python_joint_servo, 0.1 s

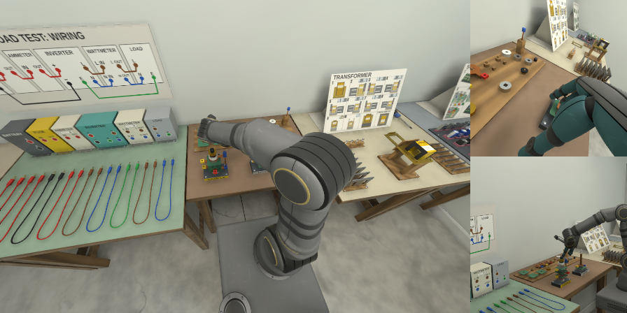R joints -9 6 20 115 -49 69 149, 449 55 129, 40 0 -92, -1 -100 0, 57, tips 13 -8 104, 13 87 105, 5 36 62. Torso joints 476. Base. Head -10 52. Camera 13 146 613, 61 -11 -79, -17 -99 0
arm.servo_j([-0.149, 0.101, 0.349, 2.013, -0.849, 1.209, 2.601])
arm.gripper.move(0.057)
arm.move_thumb(0.013, -0.008, 0.104)
arm.move_index(0.013, 0.087, 0.105)
arm.move_middle(0.005, 0.036, 0.062)
torso.move(0.476)
base.move(0.000, 0.000, 0.000)
head.move(-0.173, 0.909)

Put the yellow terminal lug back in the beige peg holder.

arm.servo_j([-0.121, -0.169, 0.318, 2.261, -0.771, 1.149, 2.518])
